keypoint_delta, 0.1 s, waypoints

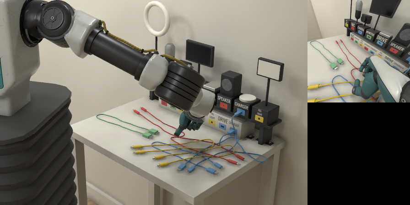R 88 757 1458, -41 90 14, 31 -1 95, 14, tips 18 26 106, 17 68 108, 6 43 74, -10 40 66, -21 39 60. Base. Camera 809, 0 41 91, 100 -1 0

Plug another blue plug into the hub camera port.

R505501488502500472488501484t500500500i500500500m500500500r500500500l501500499 B500500500
